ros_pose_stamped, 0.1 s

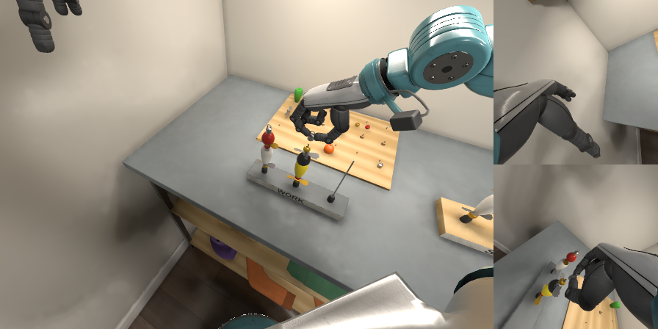R 407 -249 1034, 5 4 -100, 80 60 6, 2, tips 18 34 106, 18 56 108, 6 45 63. L 500 92 1245, 3 14 -99, -100 6 -2, 96, tips 15 12 123, 21 -106 124, 4 -106 125. Base. Head -19 50. Camera 152 -25 1327, 60 -21 -77, -33 -95 0
right_pose: {position: {x: 0.4069, y: -0.2493, z: 1.0338}, orientation: {x: 0.447, y: 0.894, z: 0.026, w: 0.012}}
right_gripper: {position: 0.0017}
right_thumb: {thumb_x: 0.0178, thumb_y: 0.0338, thumb_z: 0.1064}
right_index: {index_x: 0.0185, index_y: 0.0564, index_z: 0.1080}
right_middle: {middle_x: 0.0065, middle_y: 0.0446, middle_z: 0.0631}
left_pose: {position: {x: 0.5005, y: 0.0917, z: 1.2448}, orientation: {x: -0.685, y: 0.725, z: 0.040, w: 0.059}}
left_gripper: {position: 0.0960}
left_thumb: {thumb_x: 0.0152, thumb_y: 0.0120, thumb_z: 0.1231}
left_index: {index_x: 0.0212, index_y: -0.1057, index_z: 0.1242}
left_middle: {middle_x: 0.0041, middle_y: -0.1062, middle_z: 0.1253}
base: {forward: 0.0000, left: 0.0000, turn_left: 0.000}
head: {pan: -0.333, tilt: 0.880}

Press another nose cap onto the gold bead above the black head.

right_pose: {position: {x: 0.4074, y: -0.2494, z: 1.0335}, orientation: {x: 0.447, y: 0.894, z: 0.027, w: 0.013}}
right_gripper: {position: 0.0000}
right_thumb: {thumb_x: 0.0181, thumb_y: 0.0384, thumb_z: 0.1040}
right_index: {index_x: 0.0197, index_y: 0.0503, index_z: 0.1043}
right_middle: {middle_x: 0.0065, middle_y: 0.0447, middle_z: 0.0630}
left_pose: {position: {x: 0.5003, y: 0.0918, z: 1.2452}, orientation: {x: -0.685, y: 0.725, z: 0.039, w: 0.059}}
head: {pan: -0.330, tilt: 0.880}
